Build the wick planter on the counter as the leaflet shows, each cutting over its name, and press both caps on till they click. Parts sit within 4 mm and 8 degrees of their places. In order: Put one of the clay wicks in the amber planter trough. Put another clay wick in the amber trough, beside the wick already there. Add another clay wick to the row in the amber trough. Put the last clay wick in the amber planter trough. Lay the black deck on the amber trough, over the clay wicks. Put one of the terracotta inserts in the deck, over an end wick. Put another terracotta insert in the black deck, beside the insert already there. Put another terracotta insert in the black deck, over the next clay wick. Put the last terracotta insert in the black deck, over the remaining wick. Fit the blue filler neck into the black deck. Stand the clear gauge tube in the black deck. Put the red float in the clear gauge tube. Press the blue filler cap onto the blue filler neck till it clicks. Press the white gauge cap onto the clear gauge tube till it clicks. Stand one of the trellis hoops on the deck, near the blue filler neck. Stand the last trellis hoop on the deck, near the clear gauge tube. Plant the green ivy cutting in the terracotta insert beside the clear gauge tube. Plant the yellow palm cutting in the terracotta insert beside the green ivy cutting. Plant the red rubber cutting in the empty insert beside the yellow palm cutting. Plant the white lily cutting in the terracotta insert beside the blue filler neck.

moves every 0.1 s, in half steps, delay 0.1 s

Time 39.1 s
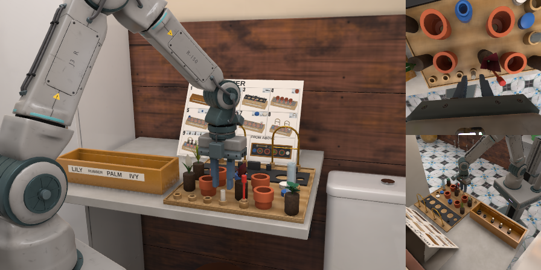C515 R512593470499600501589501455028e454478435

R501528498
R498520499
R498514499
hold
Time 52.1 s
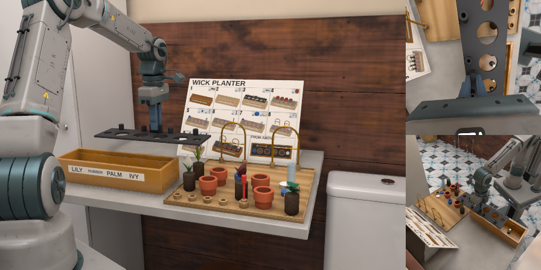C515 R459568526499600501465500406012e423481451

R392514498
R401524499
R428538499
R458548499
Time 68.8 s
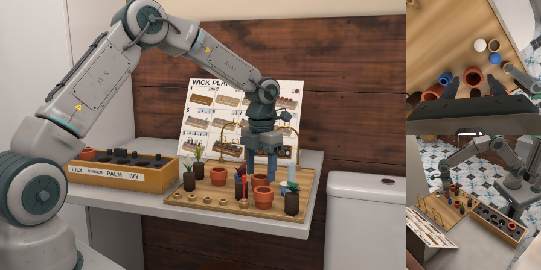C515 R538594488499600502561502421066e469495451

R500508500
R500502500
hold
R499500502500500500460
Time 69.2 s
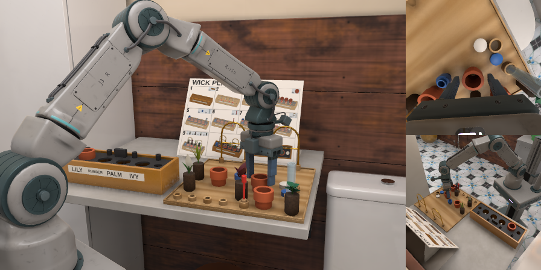C515 R538595488499600501561501421066e470496451

R500500500500500500460
R500500500500500500460e496500505
R500500500500500500490e496500505
R500500500500500500490e498500503
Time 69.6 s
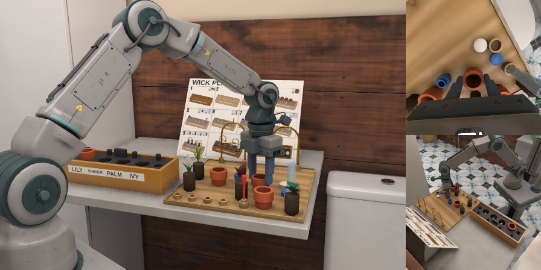C515 R538595488499600501561501421049e469496452

R501500498500500500490
hold
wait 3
R500478500
R494454501
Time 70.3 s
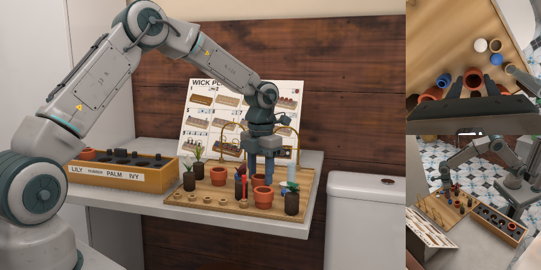C515 R538595488499600501561501421049e469496452

R482426504
R466412510500502500500
R443412517500504500500
R422424522
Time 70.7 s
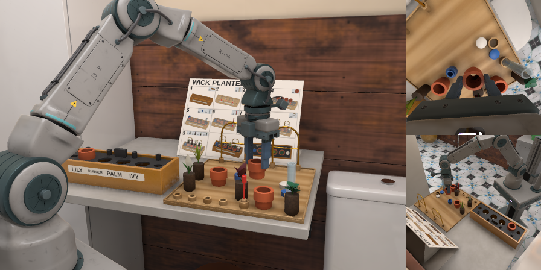C515 R533580489500600502560501420049e461487447

R405442527499504502500
R396456530499504502500
R392470532499504502500
R389478533500504500500
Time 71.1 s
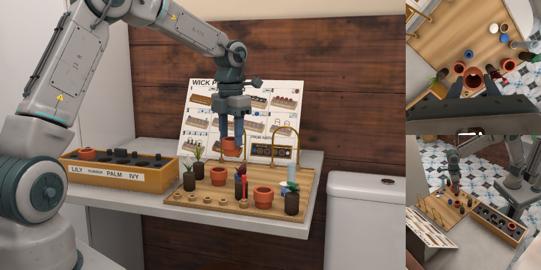C515 R513568495500600501558501419049e447479443

R389486533500506500500
R389492533
R389498533499504502500
R388500534499504502500
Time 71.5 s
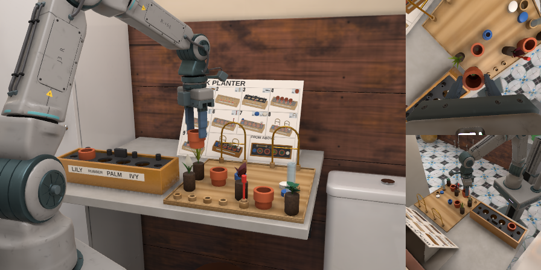C515 R490566502500600500556500417049e437475438

R388502534499506502500
R388504534
R387506531502504501500
R386508533502504501500
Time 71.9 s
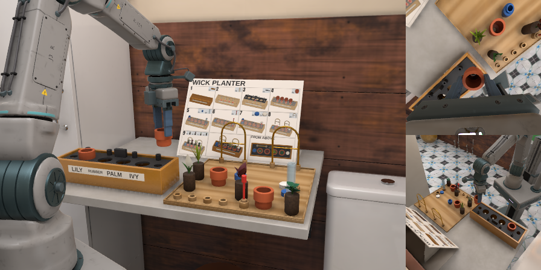C515 R466566509499600500553500415049e429473437

R389508533500506500500
R391512534e462506512
R391516534500504500500
R393522531502504501500
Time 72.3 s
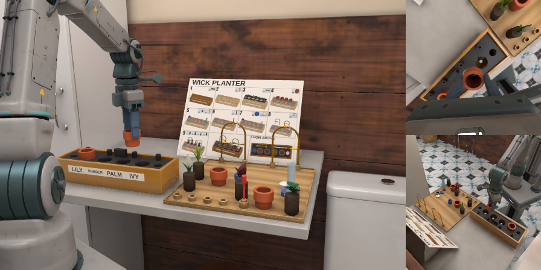C515 R443569515499600499550500413049e421474439

R412530525502504501500
R437536518
R467534511500502500500
R489524504
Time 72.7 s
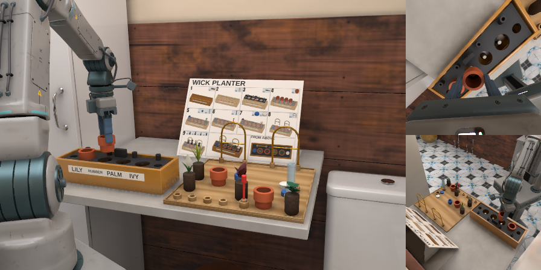C515 R426575520499600500548500412049e417476443

R500514500
R501506498
R500502500
R500500500
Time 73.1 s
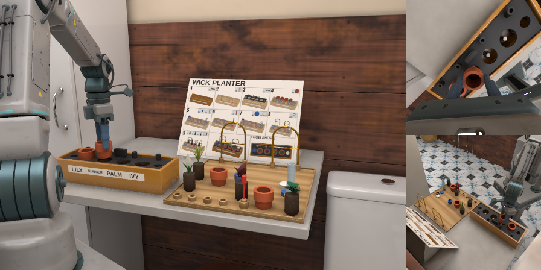C515 R426578520499600500547500412049e417477444

hold
hold
R500500500
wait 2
R501506498
R501514498
R500516500
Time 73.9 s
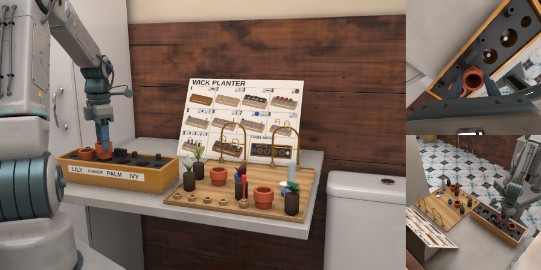C515 R426579520499600500547500412049e417477445

R500514500
R501520498
R501526498
R500524500
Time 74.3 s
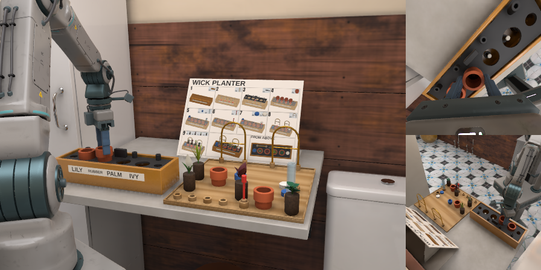C515 R426584520499600500547500412049e416478447

R500514500
R500506500
hold
hold
R500502500500500500510
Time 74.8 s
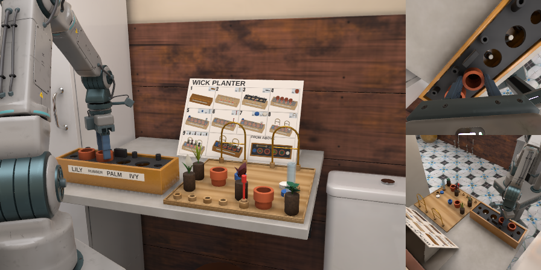C515 R426586520499600500547500412049e416479448

R500502500500500500508
hold
hold
R501488498
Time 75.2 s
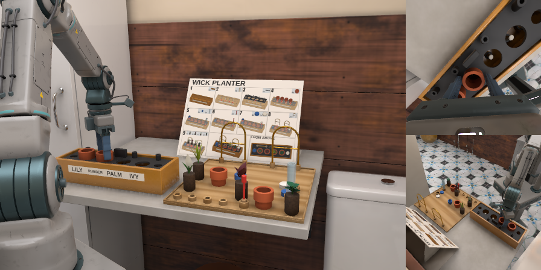C515 R426586520499600500547500412057e416479448

R500468500
R518452496500494500500
R550446490500482500500
R582452483500474500500
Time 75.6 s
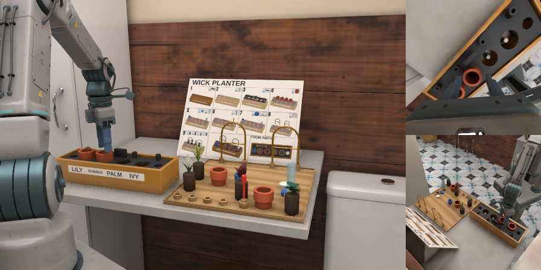C515 R430578519499600500552500415057e419476444

R599460481499468502500
R604472477499464502500
R608478478500464500500
R609482476500464500500
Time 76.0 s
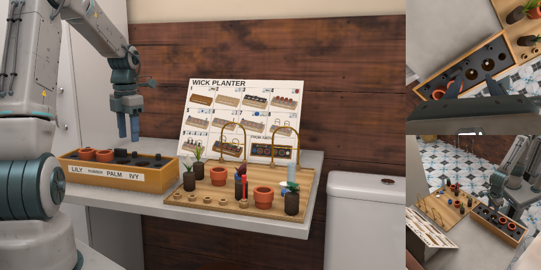C515 R449571516498600500569501428057e425475441

R609484476500464500500
R611488477500462500500
R611490477501462498500e534508508
R611494477501464498500
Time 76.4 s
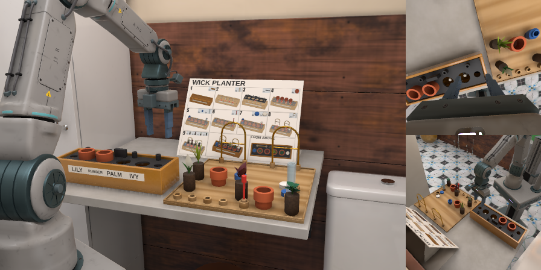C515 R475568510499600501587502451057e435475440

R608498478498464499500
R610506479498464499500
R608520478500464500500
R598538478501466498500
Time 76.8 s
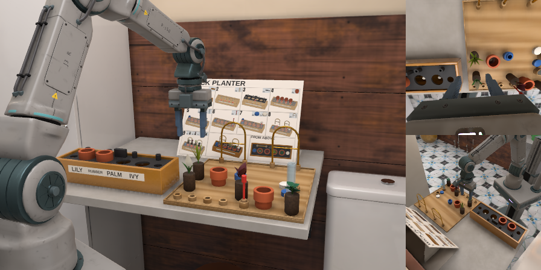C515 R497569506499600501597501476057e445479443

R585560483501470498500
R560574489501480498500
R531576495500490500500
R507560498
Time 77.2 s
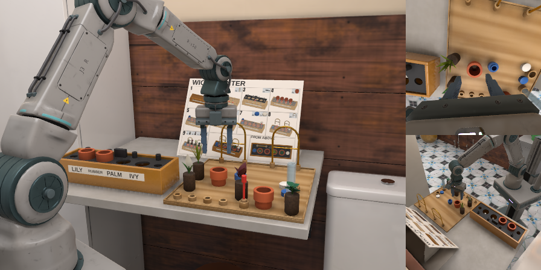C515 R511583504499600501600501491057e455485448

R500540497
R500520500
R500510500
hold
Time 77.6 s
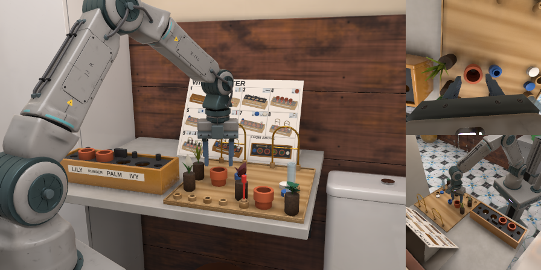C515 R511589504499600501600501491057e457487450

R500502500
hold
hold
hold
hold
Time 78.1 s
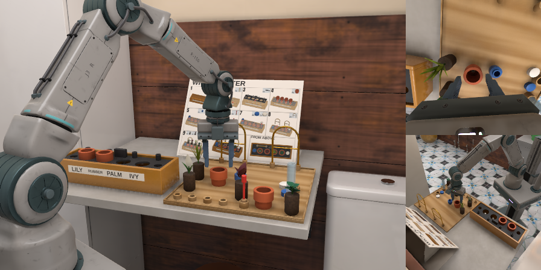C515 R511589504499600501600501491057e457487450

R500516500
R500530500502500501500
R500532500
R500520500
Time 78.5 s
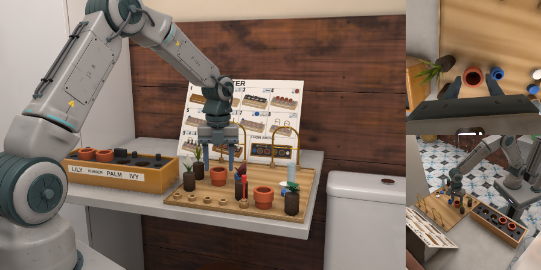C515 R511594504499600502600502491057e458489451

R499510502
hold
R500500500
R500498500501500498460
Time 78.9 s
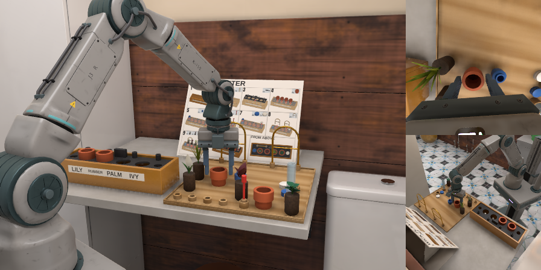C515 R511595504499600502600502491057e458489452

R500500500500500500460
R501500498500500500490
R500500500500500500490
R500500500500500500490
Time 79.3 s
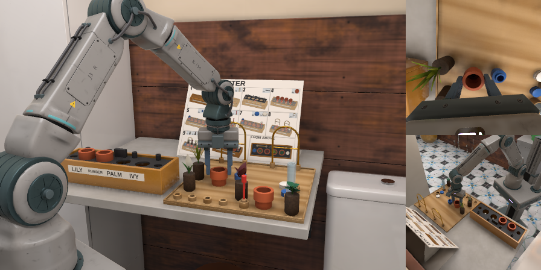C515 R511595504499600502600501491049e458489451

hold
hold
hold
hold
R500480500
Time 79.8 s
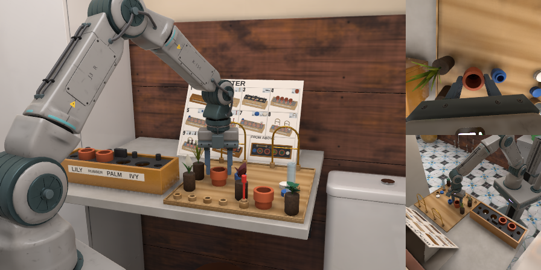C515 R511595504499600502600501491049e458489452

R498458499
R497430500
R493412500
R486398502500498500500
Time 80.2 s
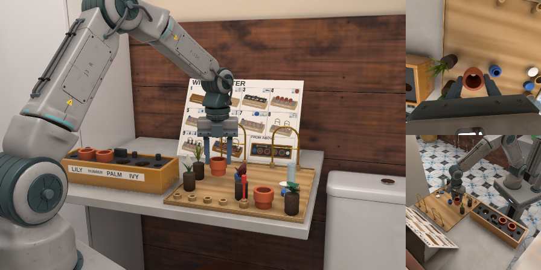C515 R510582504499600502600501491049e455485447

R476398502500496500500
R454412508500492500500
R432436512497490500500
R409468515497486500500
